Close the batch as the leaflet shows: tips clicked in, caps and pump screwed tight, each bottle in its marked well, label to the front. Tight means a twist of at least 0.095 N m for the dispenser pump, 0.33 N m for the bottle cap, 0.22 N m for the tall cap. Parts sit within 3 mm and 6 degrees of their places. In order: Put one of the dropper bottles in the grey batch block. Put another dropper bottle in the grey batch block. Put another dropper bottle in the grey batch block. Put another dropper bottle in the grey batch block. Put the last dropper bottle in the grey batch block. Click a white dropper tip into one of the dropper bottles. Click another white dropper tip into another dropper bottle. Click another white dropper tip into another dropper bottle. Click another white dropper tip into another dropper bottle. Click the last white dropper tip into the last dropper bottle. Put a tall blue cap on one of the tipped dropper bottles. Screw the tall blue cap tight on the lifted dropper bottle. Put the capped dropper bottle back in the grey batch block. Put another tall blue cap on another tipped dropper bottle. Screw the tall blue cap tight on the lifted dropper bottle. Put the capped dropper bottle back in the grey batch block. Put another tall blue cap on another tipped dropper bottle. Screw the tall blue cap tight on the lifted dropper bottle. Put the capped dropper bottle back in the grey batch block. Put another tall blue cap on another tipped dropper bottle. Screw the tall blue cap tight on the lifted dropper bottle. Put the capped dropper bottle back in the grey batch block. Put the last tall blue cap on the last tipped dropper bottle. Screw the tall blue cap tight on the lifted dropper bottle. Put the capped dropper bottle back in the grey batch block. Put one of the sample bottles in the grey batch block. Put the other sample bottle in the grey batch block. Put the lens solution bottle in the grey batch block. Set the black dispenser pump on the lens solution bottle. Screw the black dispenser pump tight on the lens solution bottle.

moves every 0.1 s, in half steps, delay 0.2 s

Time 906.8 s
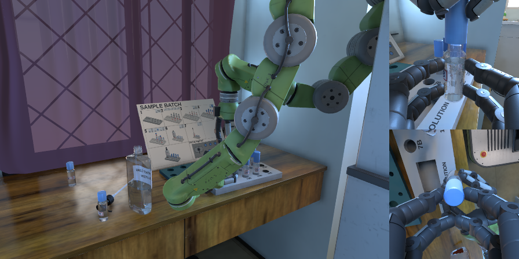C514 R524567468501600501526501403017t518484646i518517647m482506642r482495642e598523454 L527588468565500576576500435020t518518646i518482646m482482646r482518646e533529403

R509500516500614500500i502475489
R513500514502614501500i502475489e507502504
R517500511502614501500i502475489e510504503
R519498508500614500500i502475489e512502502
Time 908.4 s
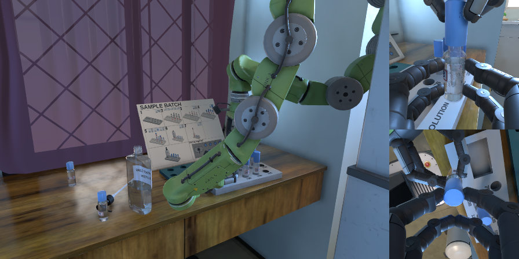C514 R533568469499600499489501599017t518483646i518517647m482506642r482495642e607520453 L527587468565500576576500435020t518518646i518482646m482482646r482518646e533528404

R501498494500538500500i503475489
Ri503475489
Ri503475489
R503500499t500515494i502477490m500490496r500510495
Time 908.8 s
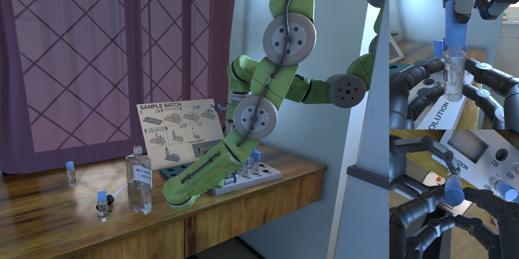C514 R533568467499600500545501589017t518483646i518517647m482506642r482495642e608518452 L527588467565500576576500435020t518518646i518482646m482482646r482518646e533528404

Rt500507497i501489496m500496498r500504498
Rt500499500i500500501m500500499r500499500
Rt500499500i500501500m500501500
Rt500499500i500502500m500502500r500498500
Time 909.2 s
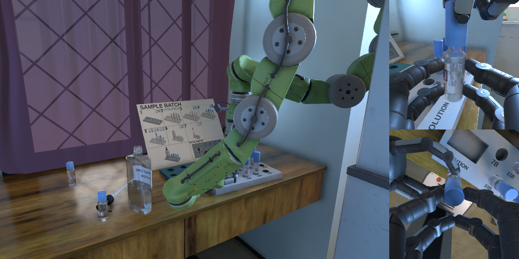C514 R533568467499600500545501589018t518483646i518517647m482506643r482495642e608518452 L527588468565500576576500435020t518518646i518482646m482482646r482518646e533528404

Rt500498500i500502499m500502500r500498500
Rt500497500i500504500m500504500r500496500
Rt500492500i500507500m500512503r500487503
Rt500495500i500505500m500513503r500486503
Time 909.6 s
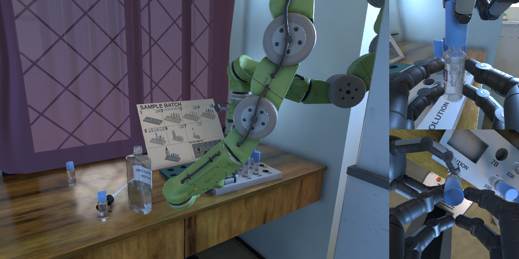C514 R533568467499600500545501589022t518481647i518519647m482509643r482493643e608518452 L527588467565500576576500435020t518518646i518482646m482482646r482518646e533528404

Rm500512503r500487503
hold
Rm500504501r500496501
hold
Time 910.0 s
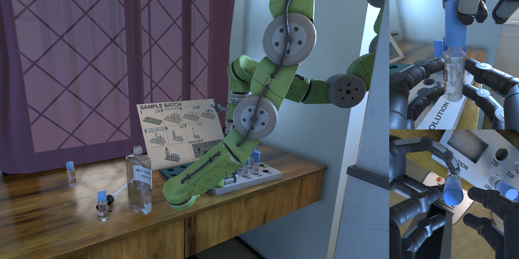C514 R533568467499600500545501589034t518474647i518525647m482521645r482480645e608518452 L527588467565500576576500435020t518518646i518482646m482482646r482518646e533528404

R504498505500466500500
R505498512500420500500r500499500
R504498518500392500500
R501498519500384500500
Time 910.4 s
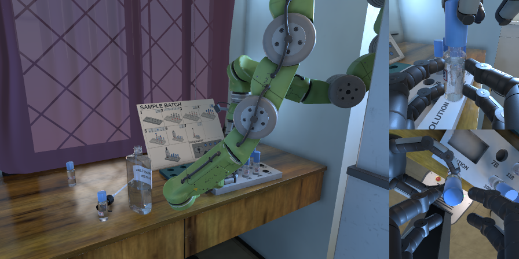C514 R533568467499600500537501593034t518474647i518525647m482524646r482476646e608518452 L527588467565500576576500435020t518518646i518482646m482482646r482518646e533528404

R497500519500382500500e487510507
R493498517499382502500e484512509
R490498515500382500500 Le499498502
R487498511500382500500
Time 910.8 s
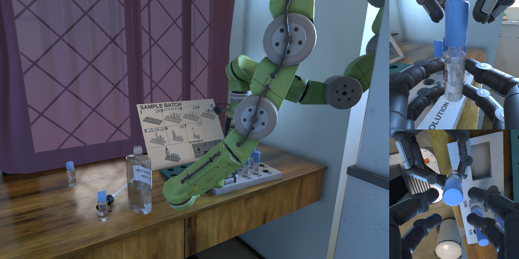C514 R533568471500600499458501591034t518474647i518525647m482524646r482475646e606520453 L527588468565500576576500435020t518518646i518482646m482482646r482518646e533529404

R485498508500384500500
R483500502500384500500
R481498497500382500500
R482500495500382500500e481508501 Le500498500
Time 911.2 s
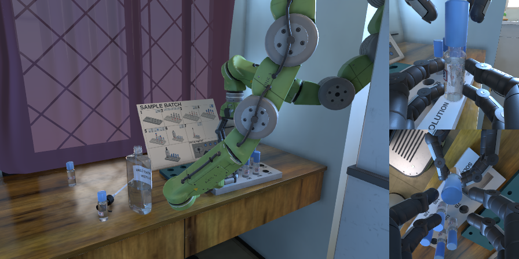C514 R530568474501600499404501529034t518474647i518525647m482524646r482475646e602520455 L527588467565500576576500435020t518518646i518482646m482482646r482518646e533528404

R486498492500382500500
R488498489500382500500
R489498483499382502500
R493500480499384502500
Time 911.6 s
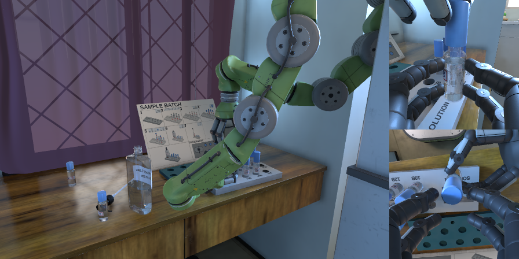C514 R526568473502600500415501447034t518474647i518525647m482524646r482475646e598521455 L527588467565500576576500435020t518518646i518482646m482482646r482518646e533528404

R497498480500384500500
R501498480500382500500
R504498480500382500500
R509500480500384500500
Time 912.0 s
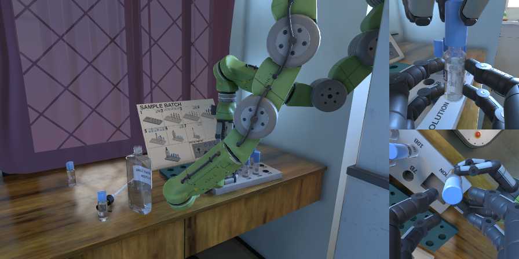C514 R524568469501600501484501401034t518474647i518525647m482524646r482475646e597522454 L527588467565500576576500435020t518518646i518482646m482482646r482518646e533528404

R509498487500418500500 Lt500486494r500480492
R506500494500462500500
hold
R503498499
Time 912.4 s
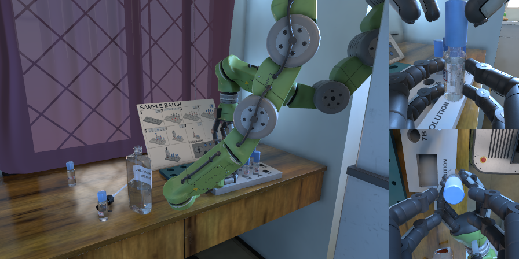C514 R524568466501600501557501418034t518474647i518525647m482524646r482475646e598523453 L527588467565500576576500435020t518518646i518482646m482482646r482518646e533528404

R503498499
Rt500501500i500499500
R504498500499500502500t500507500i500493500m500494500r500506500
R506498501497498501500t500512500i500488500m500489500r500511500
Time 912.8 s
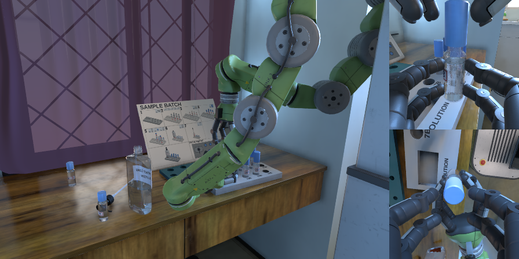C514 R524568466500600501560501420034t518474647i518525647m482524646r482475646e598523453 L527588468565500576576500435020t518518646i518482646m482482646r482518646e533528404

R508498502497498501500t500512500i500489500m500489500r500511500
R506498501499502502500t500503499i500495499m500496499r500504499
R502500505500534500500t500507496i500487494m500491496r500509496
R497500510500580500500t500513493i500479489m500485492r500516492
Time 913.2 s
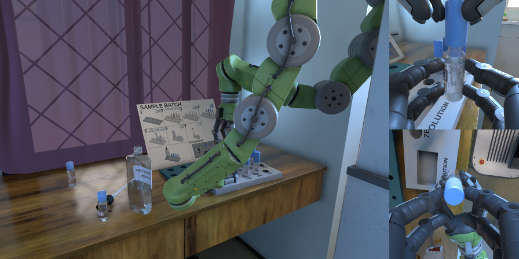C514 R525567466500600500561500421020t518483647i518518648m482516646r482483646e599523453 L527588467565500576576500435020t518518646i518482646m482482646r482518646e533528404

R497500514500608500500t500516493i500478490m500483492r500517492
R499498518500616500500t500518493i500477490m500487494r500513494
R504498518500618500500m500490496r500510496e499500506 Le497498501
R509498516502618501500e503502504
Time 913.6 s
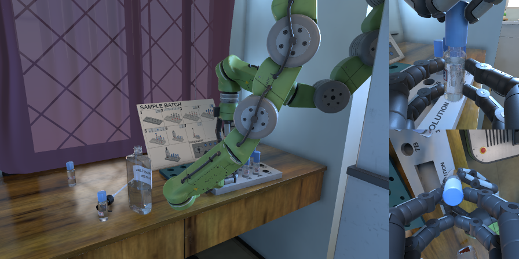C514 R524568468500600500517500402018t518483646i518516646m482506642r482494642e598522454 L527588467565500576576500435020t518518646i518482646m482482646r482518646e533528404

R512498516502618501500e507500504 Le503502499
R516498513500618500500e510496503
R518500509500618500500e511498501
R519498508500616500500e513498500 Le500500500
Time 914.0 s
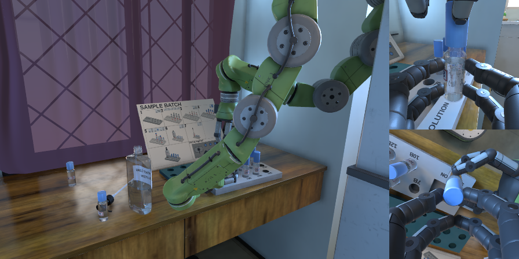C514 R525568471500600501438500422017t518483646i518517646m482506642r482494642e599522455 L527587468565500576576500435020t518518646i518482646m482482646r482518646e533528404

R521500502500618500500e514500499
R522500498500618500500
R521500495500616500500
R518500492500616500500
